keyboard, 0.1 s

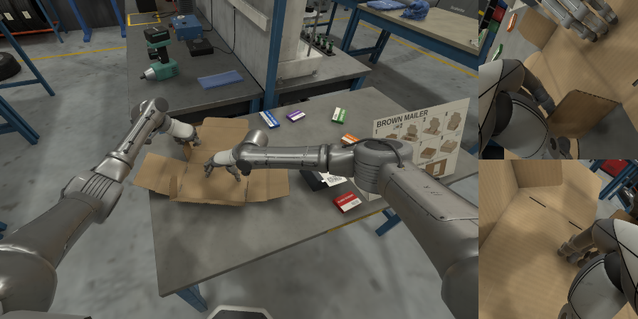R -66 682 497, -3 100 2, -97 -3 26, 104, tips 8 -12 132, 25 113 135, 7 113 135, -12 113 131. L -212 653 646, 3 94 34, -100 0 8, 13, tips 16 -30 122, 18 -72 124, 7 -47 80, -11 -43 71. Base. Head 3 49. Camera 698, 0 76 65, 100 0 0

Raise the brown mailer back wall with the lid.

R> x9 L> x7
